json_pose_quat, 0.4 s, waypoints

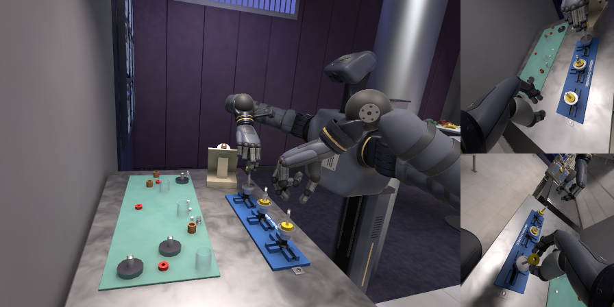R 403 -28 1000, 1 0 -100, 13 99 1, 22, tips 15 28 124, 24 65 125, 7 66 125, -10 40 66, -22 39 59. L 449 300 1048, 0 0 -100, -71 71 0, 21, tips 14 -29 125, 23 -65 126, 7 -64 125, -10 -41 65, -22 -39 59. Base. Camera 777 749 1281, -35 -90 -27, -94 34 8
{"right": {"position": [0.403, -0.028, 1.000], "rotation": [0.003, 0.065, 0.998, 0.002], "gripper": 0.022, "thumb": [0.015, 0.028, 0.124], "index": [0.024, 0.065, 0.125], "middle": [0.007, 0.066, 0.125], "ring": [-0.010, 0.040, 0.066], "little": [-0.022, 0.039, 0.059]}, "left": {"position": [0.449, 0.300, 1.048], "rotation": [0.001, -0.382, 0.924, 0.002], "gripper": 0.021, "thumb": [0.014, -0.029, 0.125], "index": [0.023, -0.065, 0.126], "middle": [0.007, -0.064, 0.125], "ring": [-0.010, -0.041, 0.065], "little": [-0.022, -0.039, 0.059]}, "base": [0.000, 0.000, 0.000]}

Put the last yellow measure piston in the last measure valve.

{"right": {"position": [0.403, -0.027, 0.989], "gripper": 0.008, "thumb": [0.017, 0.032, 0.123], "index": [0.023, 0.063, 0.125], "middle": [0.006, 0.065, 0.125], "little": [-0.021, 0.039, 0.059]}, "left": {"thumb": [0.015, -0.029, 0.125]}}
